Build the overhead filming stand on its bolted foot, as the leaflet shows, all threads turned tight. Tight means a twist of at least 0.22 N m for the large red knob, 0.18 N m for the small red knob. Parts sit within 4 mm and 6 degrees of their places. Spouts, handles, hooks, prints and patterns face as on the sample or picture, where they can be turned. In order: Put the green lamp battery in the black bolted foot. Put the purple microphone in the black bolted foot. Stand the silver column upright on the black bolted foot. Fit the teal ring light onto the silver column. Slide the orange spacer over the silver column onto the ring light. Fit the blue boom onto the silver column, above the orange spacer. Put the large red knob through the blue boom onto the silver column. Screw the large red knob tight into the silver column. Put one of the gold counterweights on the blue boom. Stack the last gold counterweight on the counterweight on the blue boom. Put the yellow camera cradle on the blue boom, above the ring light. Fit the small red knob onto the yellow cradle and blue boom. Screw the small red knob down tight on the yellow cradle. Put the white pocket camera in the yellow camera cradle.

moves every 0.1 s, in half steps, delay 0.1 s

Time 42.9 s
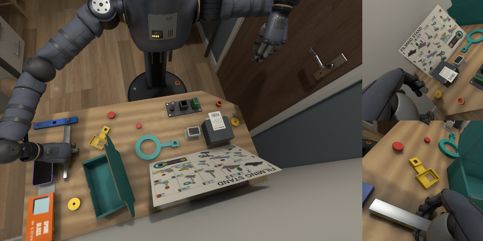C567 R397690289479596516598520507019t515529624i524561625m506564624r490540559l479540554e381642353 L581612368500600500511500599036t515479624i524428626m506427626r490460566l479461559e627611441

R503466490
R505436483494500498500r499501499l500501499
R508410480488498498500
R514396483482498498500
R521394492478498495500r500501499l500501499e481464509
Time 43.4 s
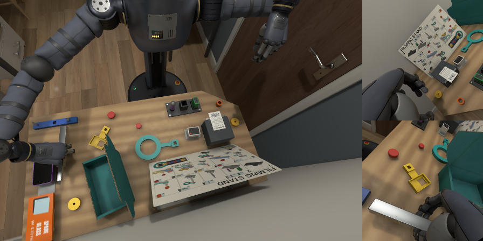C567 R398678285480597512598520506019t515529624i524561625m506564624r490541557l478541552e382638351 L581612368500600500511500599036t515479624i524428626m506427626r490460566l479461559e627611441

R535398509477498495500
R549406526474498496500
R558416541472496495500
R564424549473496494500
R569430553473498494500
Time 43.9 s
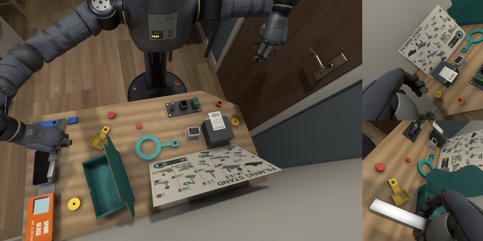C567 R409651288483598488598518504019t515529624i524561625m506564624r490542556l478542551e374632357 L581612368500600500511500599036t515479624i524428626m506427626r490460566l479461559e627611441

R576438553470498495500
R583444551470496495500
R587450550470496495500
R591458545468496494500
R597466539469496492500
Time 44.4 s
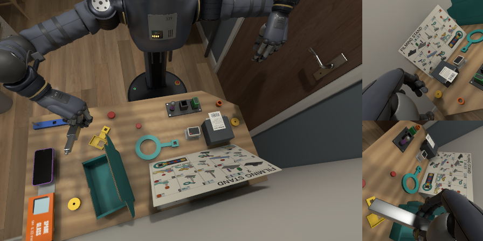C567 R430634301488591461599515503019t515529624i524561625m506564624r490542556l478542551e369630364 L581612368500600500511500599036t515479624i524428626m506427626r490460566l479461559e627611441

R601474532469498492500e520500475
R605480525468498494500e531506461
R607488519470498495500e543512451
R608496515471498493500e552514447
R610504509469498492500 L500500500
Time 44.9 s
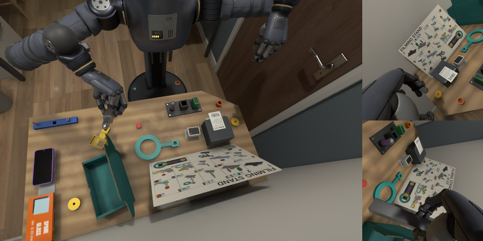C567 R458628308493576435599510501019t515529624i524561625m506564624r490542556l478542551e376631355 L581612368500600500511500599036t515479624i524428626m506427626r490460566l479461559e627611441

R609508507469498492500
R608512509471500493500
R608516509471500493500
R608522511471498491500
R607526515473498492500
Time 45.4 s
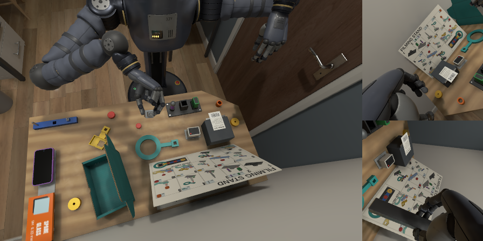C567 R488629310498555417600504500019t515529624i524561625m506564624r490542556l478542551e397637341 L581612368500600500511500599036t515479624i524428626m506427626r490460566l479461559e627611441

R600530527473498492500
R595532538473498492500
R583536557475498492500
R566538575478500491500
R547536590480498492500
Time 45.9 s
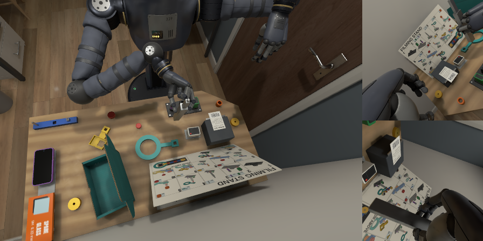C567 R515637318503534406600496501019t515529624i524561625m506564624r490542556l478542551e422649335 L581612368500600500511500599036t515479624i524428626m506427626r490460566l479461559e627611441

R530536599482498492500
R515536599485498493500
R506536594e558538522
R502534568496500499500e542528519
R501530538e521520515
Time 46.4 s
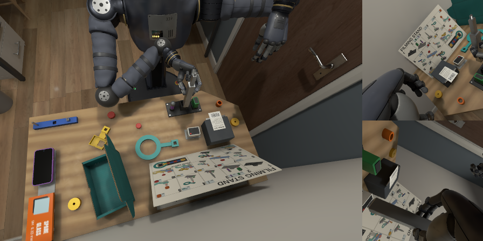C567 R523647344506520402599490504019t515529624i524561625m506564624r490542556l478542551e440662340 L581612368500600500511500599036t515479624i524428626m506427626r490460566l479461559e627611441

R499526516500500500500
R499522504
R500514500
R500504500
hold
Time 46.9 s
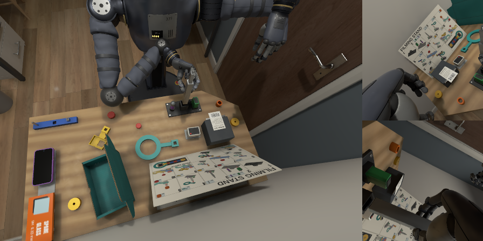C567 R523654349506519402599490504019t515529624i524561625m506564624r490542556l478542551e442666343 L581612368500600500511500599036t515479624i524428626m506427626r490460566l479461559e627611441

hold
hold
R498502499500498500500
R499504497502494501500
R499504497502492501500
R497504497502492501500
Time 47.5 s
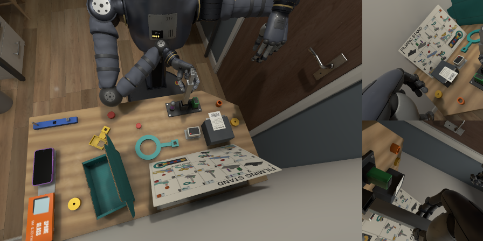C567 R523654349508520402599490506019t515529624i524561625m506564624r490542556l478542551e440666342 L581612368500600500511500599036t515479624i524428626m506427626r490460566l479461559e627611441

R499506497
R498508499
R500510500
R500510500
R500510500
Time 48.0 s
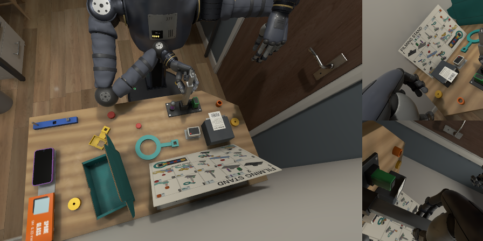C567 R523656349511521403599490509019t515529624i524561625m506564624r490542556l478542551e436666342 L581612368500600500511500599036t515479624i524428626m506427626r490460566l479461559e627611441

R500510500
R500510500
R500510500
R498510499
R498510499
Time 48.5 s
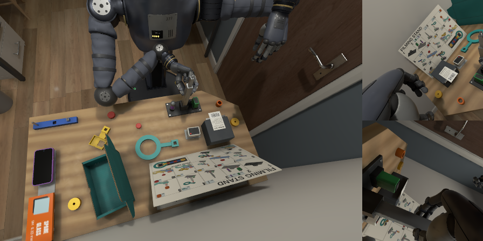C567 R523659349511521403599490509019t515529624i524561625m506564624r490542556l478542551e435667343 L581612368500600500511500599036t515479624i524428626m506427626r490460566l479461559e627611441

R499510502
R499510502
R500510500
R500510500e499498497
R500510500
